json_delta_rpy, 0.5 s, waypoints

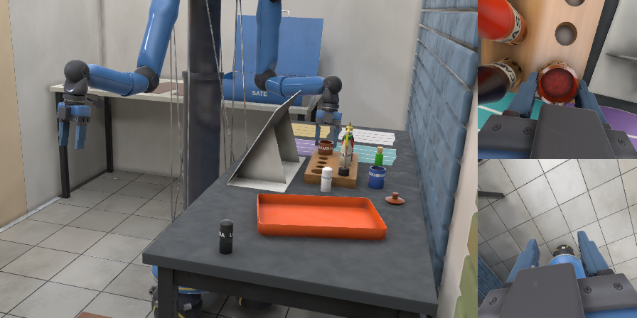R 356 -618 133, 10 -14 -99, -82 -57 0, 60. L 405 305 71, 20 -16 -97, -61 -80 1, 57. Base. Camera 1956 -800 568, -86 41 -29, 42 91 4

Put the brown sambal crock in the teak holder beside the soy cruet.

{"right": {"position": {"x": 0.1, "y": 0.0, "z": 0.0}}, "left": {"position": {"x": -0.8, "y": -0.2, "z": -0.4}, "grip": 0.72}, "base": {"forward": -0.1, "left": 0.1, "turn_left": 0.0}}
